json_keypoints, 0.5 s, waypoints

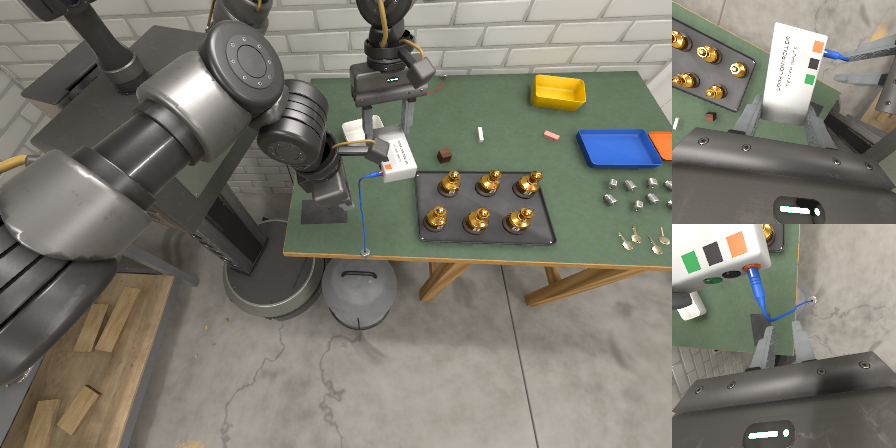R 482 -47 301, 19 20 -96, 50 -86 -8, 23. L 523 65 353, 13 -22 -97, -87 -50 0, 54. Base. Camera 592 -299 737, -22 40 -89, 93 35 -7
{"right": {"points": [459.2, -71.6, 416.7, 470.9, -28.6, 303.2, 492.8, -66.1, 299.6]}, "left": {"points": [507.3, 91.6, 469.3, 490.7, 46.4, 353.4, 554.5, 83.2, 353.3]}, "base": [0.0, 0.0, 0.000]}

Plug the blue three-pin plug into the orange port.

{"right": {"points": [458.5, -73.1, 416.5, 470.6, -29.9, 303.1, 492.5, -67.3, 299.5]}, "left": {"points": [506.8, 90.4, 470.1, 496.3, 48.8, 354.1, 547.9, 79.3, 354.0]}, "base": [0.0, 0.0, -0.297]}
